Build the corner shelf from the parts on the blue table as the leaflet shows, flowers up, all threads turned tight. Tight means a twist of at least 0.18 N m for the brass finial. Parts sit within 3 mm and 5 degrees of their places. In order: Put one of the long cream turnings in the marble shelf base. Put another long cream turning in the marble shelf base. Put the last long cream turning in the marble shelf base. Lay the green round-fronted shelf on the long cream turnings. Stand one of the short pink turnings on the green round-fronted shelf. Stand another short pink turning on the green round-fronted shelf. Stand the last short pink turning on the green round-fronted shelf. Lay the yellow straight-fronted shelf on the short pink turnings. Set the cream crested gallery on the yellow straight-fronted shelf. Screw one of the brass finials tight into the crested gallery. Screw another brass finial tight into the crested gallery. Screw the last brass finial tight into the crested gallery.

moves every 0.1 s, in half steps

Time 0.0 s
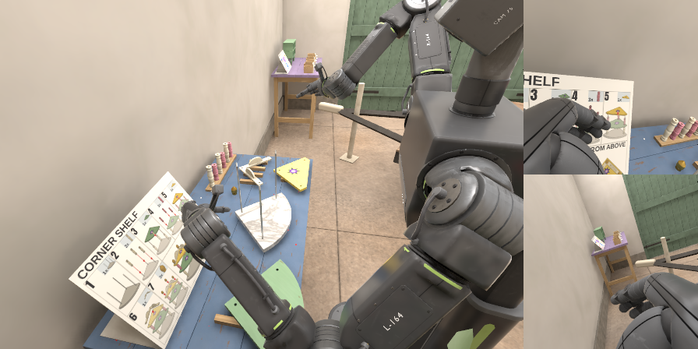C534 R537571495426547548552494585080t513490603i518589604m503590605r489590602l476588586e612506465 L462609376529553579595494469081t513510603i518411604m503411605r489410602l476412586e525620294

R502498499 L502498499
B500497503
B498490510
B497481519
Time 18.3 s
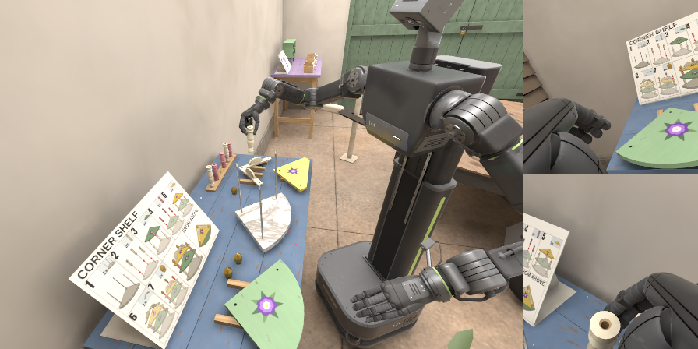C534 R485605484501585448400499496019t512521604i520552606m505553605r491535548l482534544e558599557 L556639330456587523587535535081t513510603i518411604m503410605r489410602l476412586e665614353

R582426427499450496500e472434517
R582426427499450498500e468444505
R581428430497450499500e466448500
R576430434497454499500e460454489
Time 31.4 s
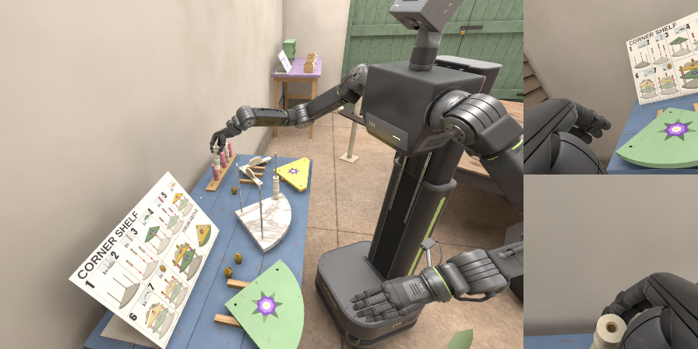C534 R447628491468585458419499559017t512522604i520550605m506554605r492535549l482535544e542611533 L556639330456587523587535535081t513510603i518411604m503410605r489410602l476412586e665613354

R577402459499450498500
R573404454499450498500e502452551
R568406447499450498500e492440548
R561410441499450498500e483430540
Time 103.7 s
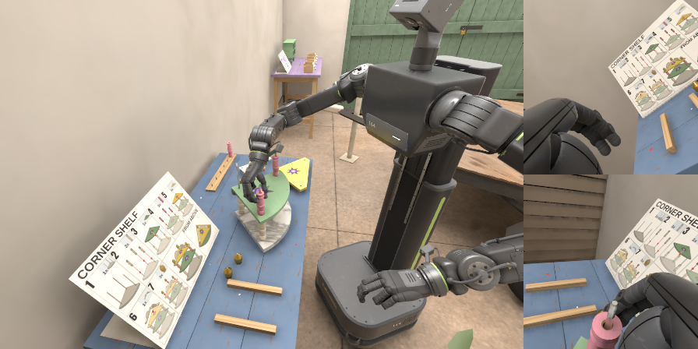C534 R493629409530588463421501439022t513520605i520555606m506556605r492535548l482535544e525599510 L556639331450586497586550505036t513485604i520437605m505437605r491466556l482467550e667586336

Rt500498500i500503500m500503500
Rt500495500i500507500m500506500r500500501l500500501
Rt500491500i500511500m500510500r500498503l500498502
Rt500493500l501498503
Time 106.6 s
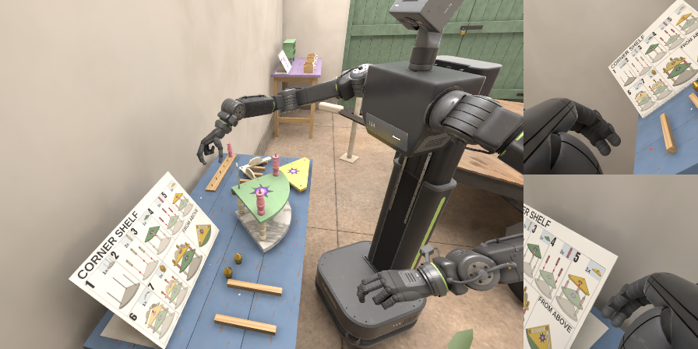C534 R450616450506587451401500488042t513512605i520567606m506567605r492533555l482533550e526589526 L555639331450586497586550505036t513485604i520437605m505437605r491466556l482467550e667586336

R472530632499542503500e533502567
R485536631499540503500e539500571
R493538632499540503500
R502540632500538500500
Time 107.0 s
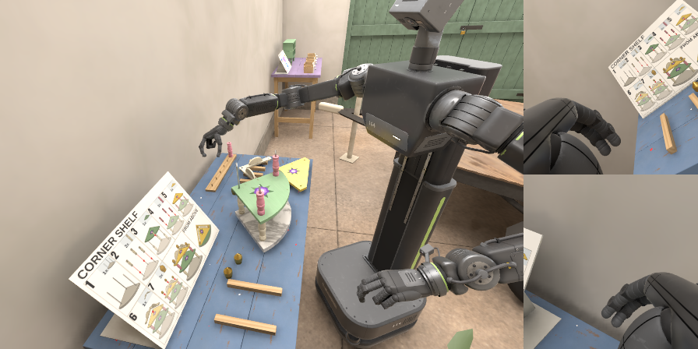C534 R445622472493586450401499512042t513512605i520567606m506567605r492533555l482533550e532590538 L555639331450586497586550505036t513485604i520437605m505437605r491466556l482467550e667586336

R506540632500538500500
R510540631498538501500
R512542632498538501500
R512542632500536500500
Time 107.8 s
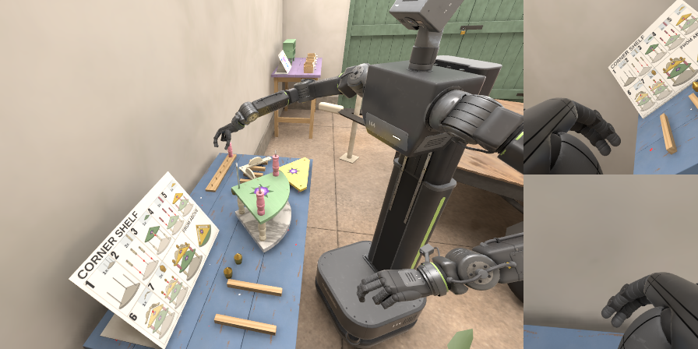C534 R447637517472585456415499553042t513512605i520567606m506567605r492533555l482533550e548588556 L555639331450586497586550505036t513485604i520437605m505437605r491466556l482467550e667586336

R511540628498538501500
R511540628500536500500
R511542628500536500500
R512542630500536500500
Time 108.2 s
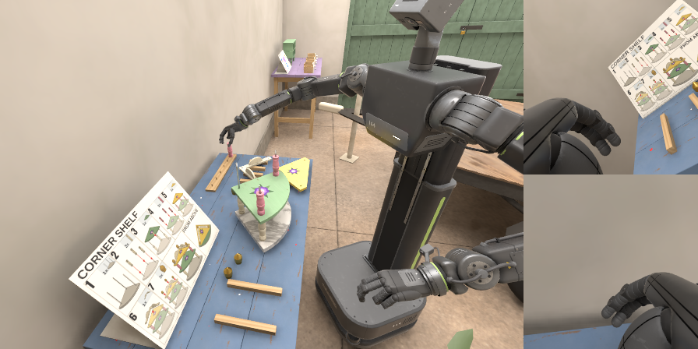C534 R449644539463585462429500570042t513512605i520567606m506567605r492533555l482533550e552587559 L555639331450586497586550505036t513485604i520437605m505437605r491466556l482467550e667586336

R511540628501538502500
R512538624501536502500
R510536614500534500500
R508530591500528500500
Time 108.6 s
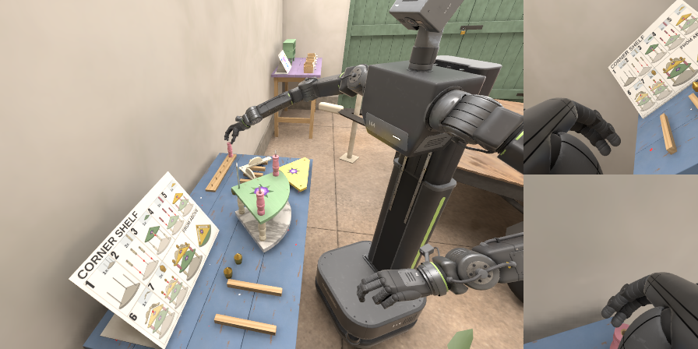C534 R450651561455584470445500583042t513512605i520567606m506567605r492533555l482533550e553588560 L555639331450586497586550505036t513485604i520437605m505437605r491466556l482467550e667586336

R507522566500520500500
R506512538
hold
R502500506
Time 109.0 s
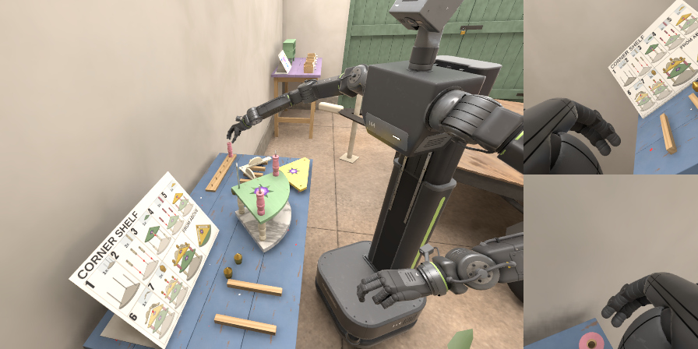C534 R451654570453584474452501588042t513512605i520567606m506567605r492533555l482533550e553590559 L555639331450586497586550505036t513485604i520437605m505437605r491466556l482467550e667586336

hold
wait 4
R501498497
hold
hold
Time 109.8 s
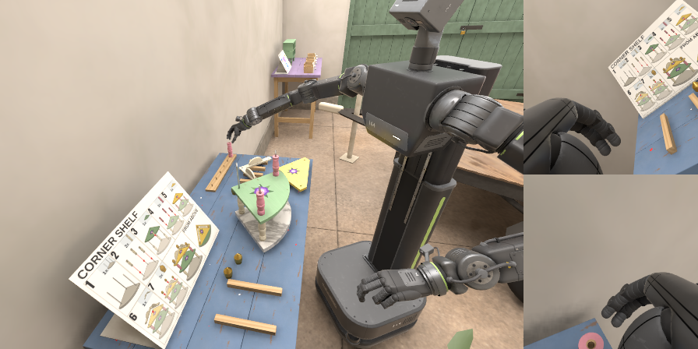C534 R451654570453584474452500588042t513512605i520567606m506567605r492533555l482533550e553590559 L555639331450586497586550505036t513485604i520437605m505437605r491466556l482467550e667586336

hold
R499508498500502500500
R497520497
R492534495
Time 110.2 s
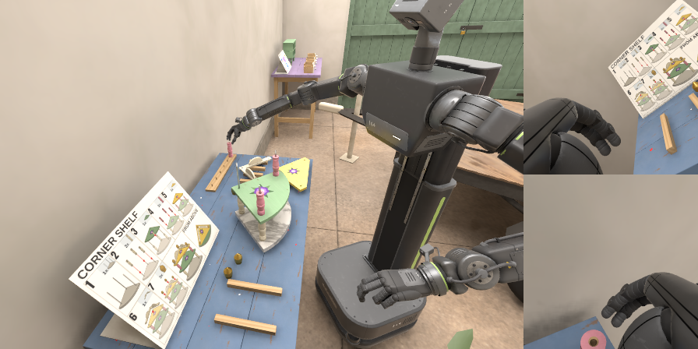C534 R450656569453584474453500588042t513512605i520567606m506567605r492533555l482533550e552591558 L555639331450586497586550505036t513485604i520437605m505437605r491466556l482467550e667586336

R490542495
R492540495
R494534496
R497520497
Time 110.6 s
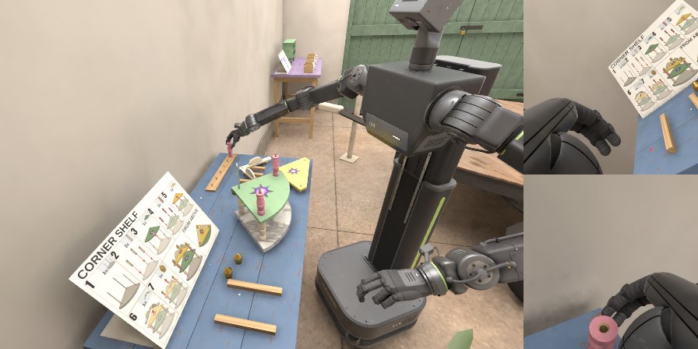C534 R448663568453584474453501588042t513512605i520567606m506567605r492533555l482533550e549596553 L555639331450586497586550505036t513485604i520437605m505437605r491466556l482467550e667586336

R499510498
hold
Rt500503500i500496500m500497500
Rt500505500i500494500m500495500
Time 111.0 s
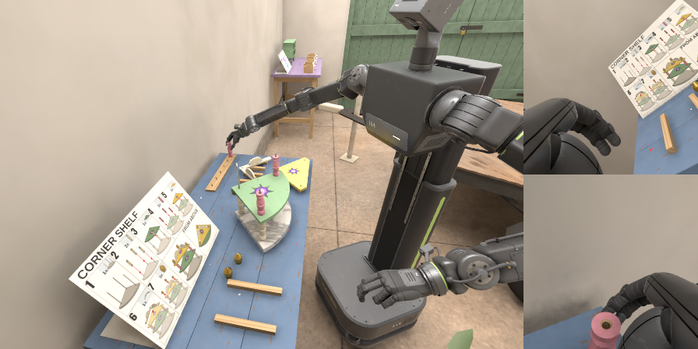C534 R448664568453584475453500588040t513513605i520565606m506565605r492533555l482533550e549597552 L555639331450586497586550505036t513485604i520437605m505437605r491466556l482467550e667586336

R502498499i500493500m500495500
Rt500505500i500493500m500495500
Rt500506500i500493500m500495500
Ri500492500m500495500
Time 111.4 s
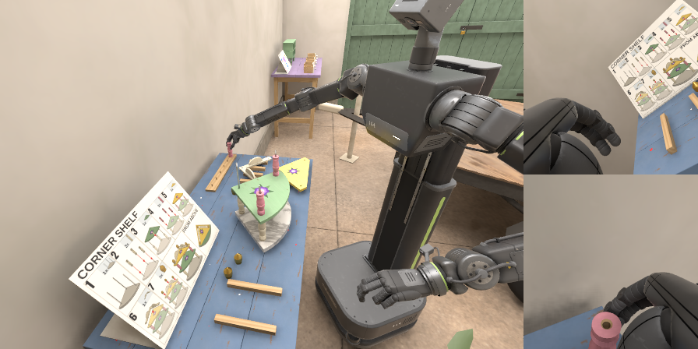C534 R448664568453584475453500588028t513518605i520558606m506560605r492533555l482533550e549597552 L555639331450586497586550505036t513485604i520437605m505437605r491466556l482467550e667586336

Rt500506499i500492499m500495500
Rt500506499i500492499m500495500
Rm500495500
Rt500501500i499498500m500499500
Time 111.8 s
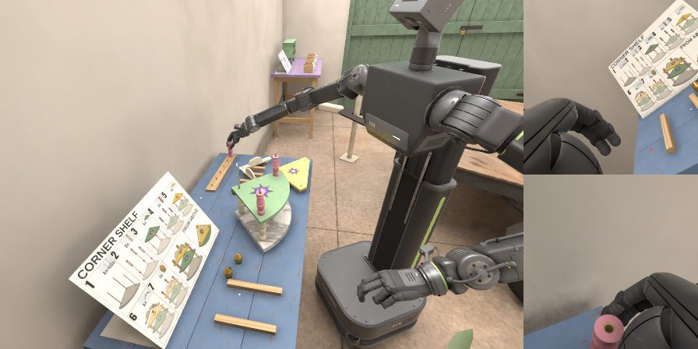C534 R448664568453584475453500588018t513521605i521551606m506554606r492533555l482533550e549597552 L555639331450586497586550505036t513485604i520437605m505437605r491466556l482467550e667586336

Rt500506499i499497499m500498499r500501499l500500499
Rt501509497i498496498m499497498r500500497l500500498
hold
Rt501510498i499494499m500495499l500500498
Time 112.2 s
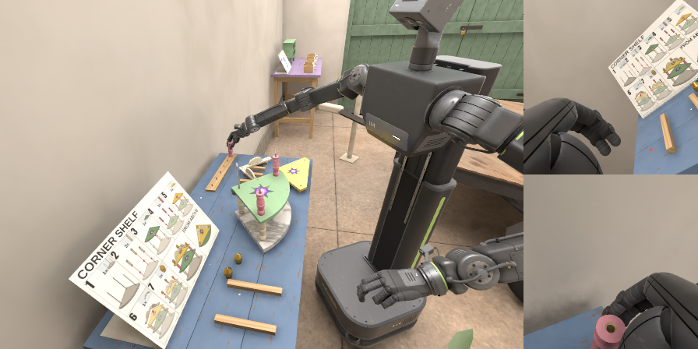C534 R448664568453584475453500588017t513522604i520551605m505554605r492533553l482533548e549597552 L555639331450586497586550505036t513485604i520437605m505437605r491466556l482467550e667586336

Rr500500498l501500498
Rr500500498
hold
Ri499495498r500500498l500500498
hold
R502488499
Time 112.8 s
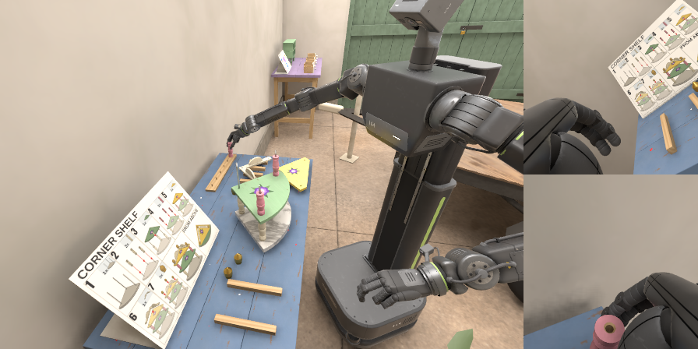C534 R448664568453584475453500588017t513522605i520550606m506554606r492533550l482533545e549597552 L555639331450586497586550505036t513485604i520437605m505437605r491466556l482467550e667586336

R502470499e504478516
R502444493500498500500e510462528
R505420479500494500500e521446539
R511410453500484500500
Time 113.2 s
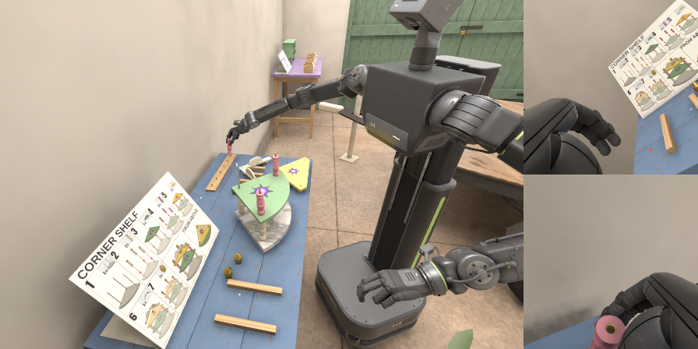C534 R448656567453584474452500588017t513522605i520550606m506554606r492533550l482533545e550592556 L555639331450586497586550505036t513485604i520437605m505437605r491466556l482467550e667586336

R518416421500474500500
R521426394500464500500
R524434380500460500500
R525436376500458500500
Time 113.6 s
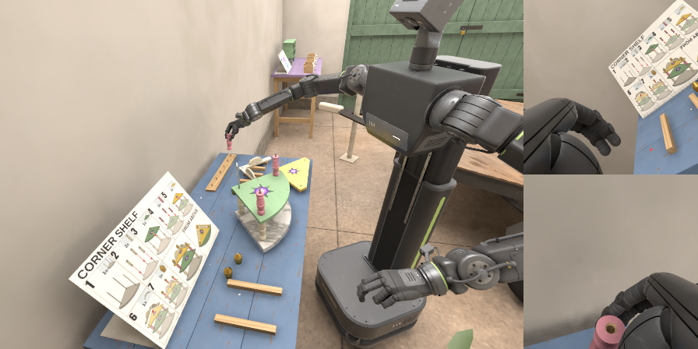C534 R451643551458585467438499578017t513522605i520550606m506554606r492533550l482533545e555583562 L555639331450586497586550505036t513485604i520437605m505437605r491466556l482467550e667586336

R525438376500458500500
R524438374497458499500
R524438374497458499500
R524438374497458499500
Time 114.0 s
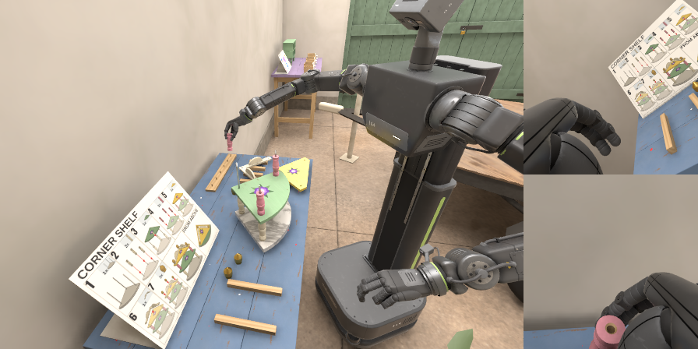C534 R455633530467585458421500562017t513522605i520550606m506554606r492533550l482533545e556579564 L555639331450586497586550505036t513485604i520437605m505437605r491466556l482467550e667586336

R524436374498456501500
R523436372498456501500
R521436373500458500500
R521438373500458500500e468508478
